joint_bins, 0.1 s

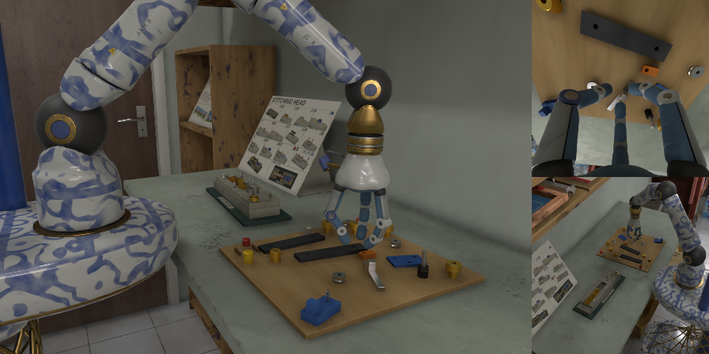R joints 21 37 -9 97 7 48 -14, 486 -231 72, -2 0 -100, 94 -33 -2, 28, tips 0 -22 146, 19 11 146, -19 11 146. Torso joints 587. Base. Camera 39 -784 351, 42 87 -24, 90 -44 -1

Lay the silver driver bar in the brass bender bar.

128 130 126 126 128 128 132 51 128 128 128 128 128 128 128 128 128 128 128 128 128
